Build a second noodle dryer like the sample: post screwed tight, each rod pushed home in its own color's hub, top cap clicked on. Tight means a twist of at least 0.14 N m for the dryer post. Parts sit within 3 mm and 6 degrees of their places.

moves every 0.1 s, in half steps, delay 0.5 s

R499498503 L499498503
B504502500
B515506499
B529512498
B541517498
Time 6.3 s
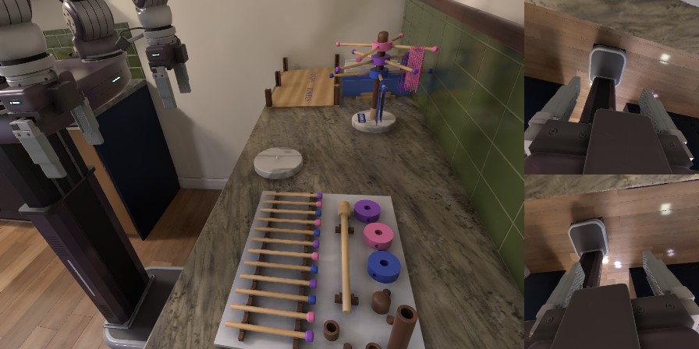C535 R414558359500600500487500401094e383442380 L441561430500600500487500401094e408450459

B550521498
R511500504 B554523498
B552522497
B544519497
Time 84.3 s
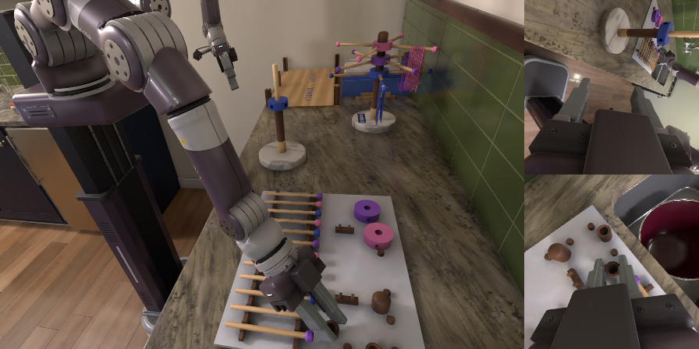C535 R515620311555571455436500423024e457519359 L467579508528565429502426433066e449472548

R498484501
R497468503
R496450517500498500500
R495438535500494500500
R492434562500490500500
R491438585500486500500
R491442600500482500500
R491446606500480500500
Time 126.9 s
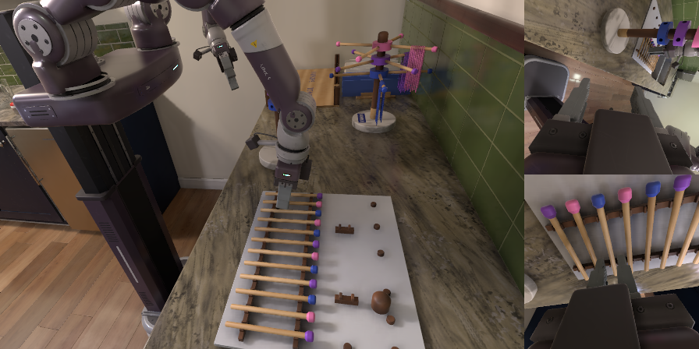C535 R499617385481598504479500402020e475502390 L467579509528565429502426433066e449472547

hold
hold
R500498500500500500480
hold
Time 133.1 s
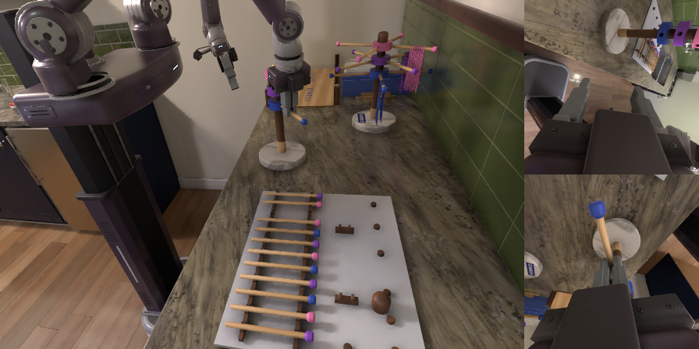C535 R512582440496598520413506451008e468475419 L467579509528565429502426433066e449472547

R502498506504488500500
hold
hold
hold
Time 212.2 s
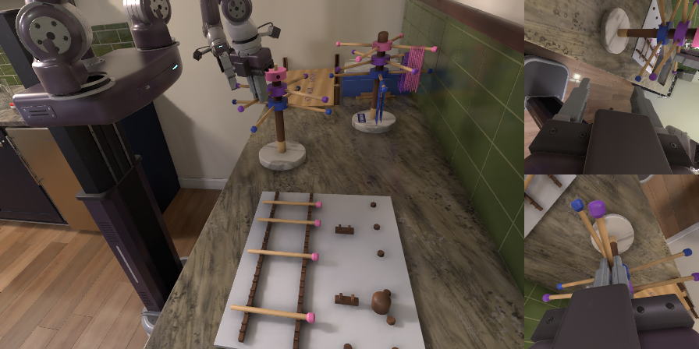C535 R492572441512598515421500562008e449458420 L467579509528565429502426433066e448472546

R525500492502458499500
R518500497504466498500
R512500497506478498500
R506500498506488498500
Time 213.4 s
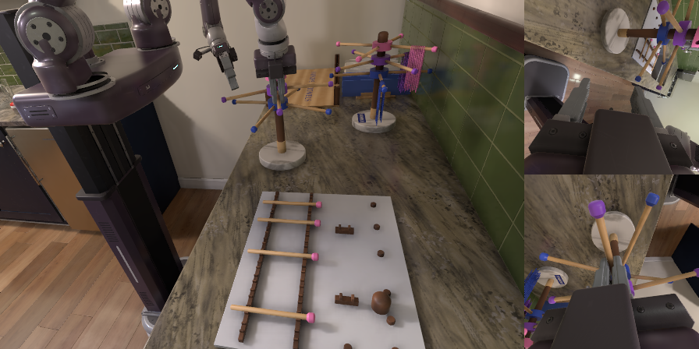C535 R503572437501597523400501501008e457464416 L467579509528565429502426433066e448472546

hold
R497496497
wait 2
R497498497501500502500
R497498499
R498498501
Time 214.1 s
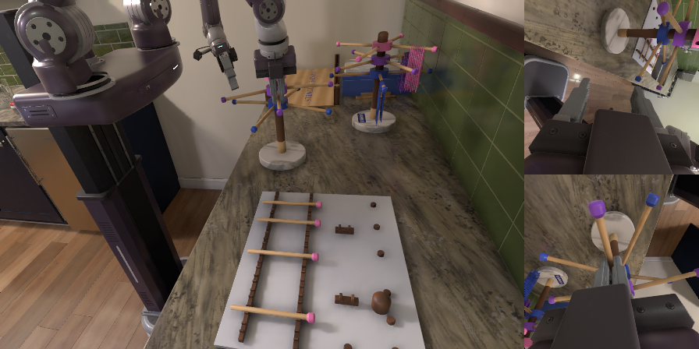C535 R503572437501597523400501501008e457464415 L467579509528565429502426433066e448472546

hold
hold
R497498499499500498515
hold
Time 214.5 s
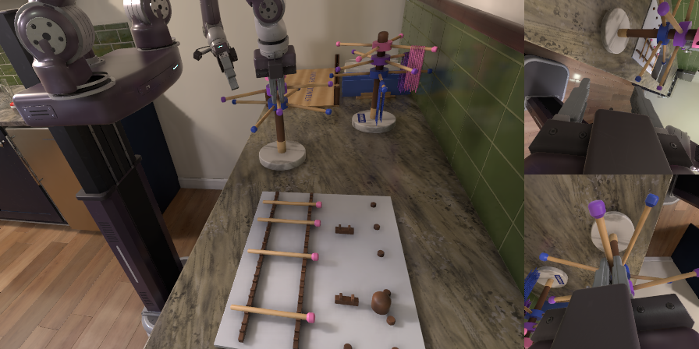C535 R503572437500597523400500501008e457464415 L467579509528565429502426433066e448472546

hold
hold
R497490497
R497476497
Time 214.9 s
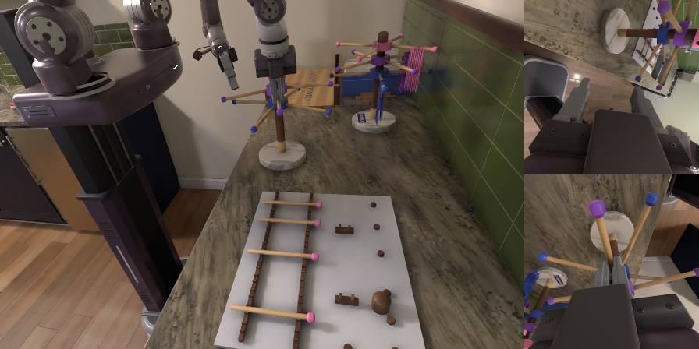C535 R503572437500597523400500501008e457464416 L467579509528565429502426433066e448472546

R497464484500496500500
R497460462497488499500
R498464434494478496500
R497480406492470497500
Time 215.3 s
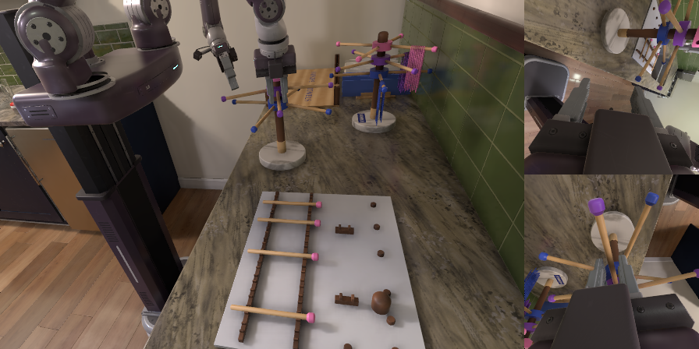C535 R503571438501597522400500501023e457464416 L468579509528565429502426433066e448472546

R496496389492464497500
R495510387492460497500
R493528398491454499500
R493546414492450501500
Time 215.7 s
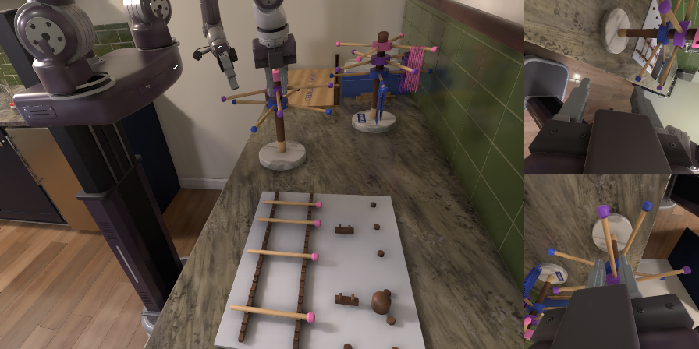C535 R503564430500598520400502492023e453459412 L467579509528565429502426433066e448472546

R494566431494446501500
R495584448496440500500
R495600463496436502500
R493612475497434503500
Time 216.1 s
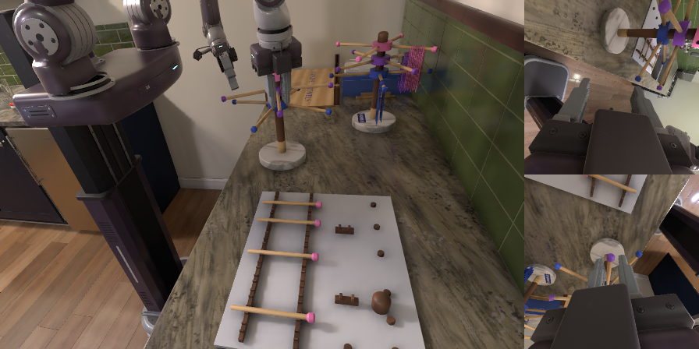C535 R502566408497599515407503464023e455460402 L467579508528565429502426433066e448472546

R494616481500434504500
R493616483502434506500
R494596485503444503500
R494568487503462501500
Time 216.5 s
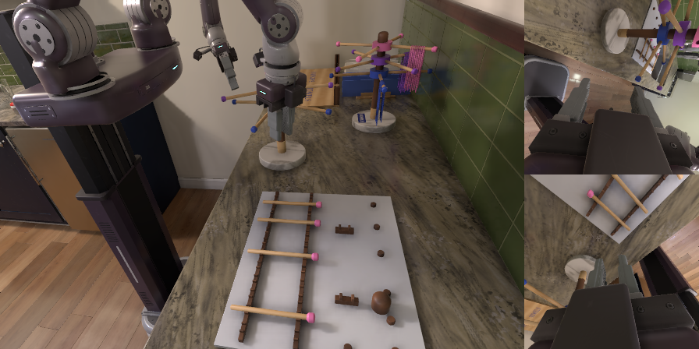C535 R502583397490599510431500428023e463473397 L468579509528565429502426433066e448472546

R497538493500478500500
R497514497
R497502499
hold
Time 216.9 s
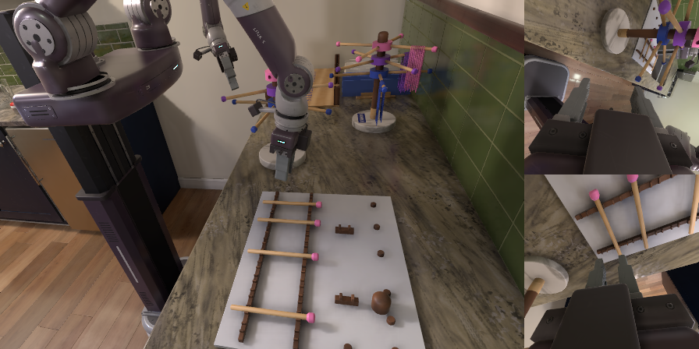C535 R501606393482598505470500405023e472492395 L468579509528565429502426433066e448472546

hold
hold
R499516498
R499532498
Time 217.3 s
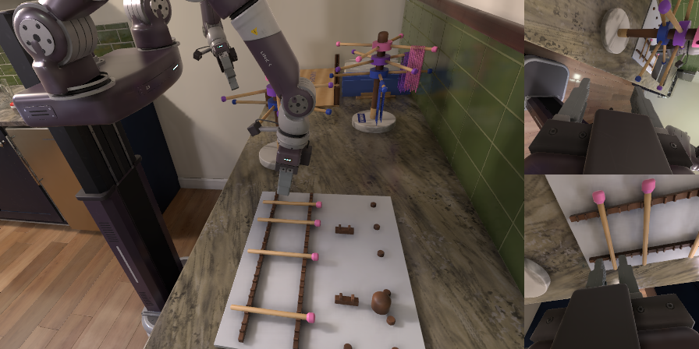C535 R501611392481598504479500402023e474497395 L467579509528565429502426433066e448472546

R499544498
R499548498
R499538498
R497522499
R497510499
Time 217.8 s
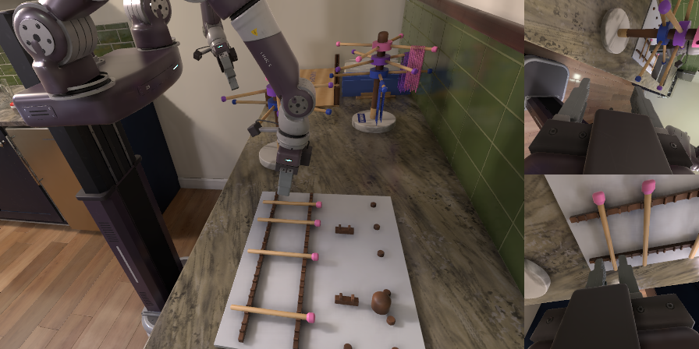C535 R501613392481598504479500402023e474500395 L467579509528565429502426433066e448472546

hold
hold
R497498499500500500477
hold
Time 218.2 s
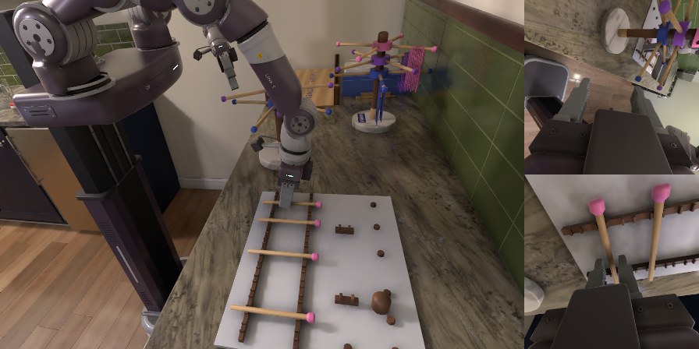C535 R501622392481598504479500402023e475507395 L468579509528565429502426433066e448472546

hold
hold
hold
hold
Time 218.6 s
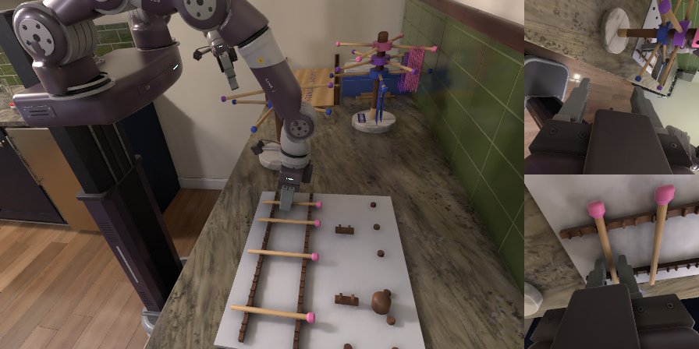C535 R501623392481598504479500402023e476508395 L467579509528565429502426433066e448472546

R497482499
R496460500499504498500
R491434499497520497500
R485414500497538497500
R477398501494560496500
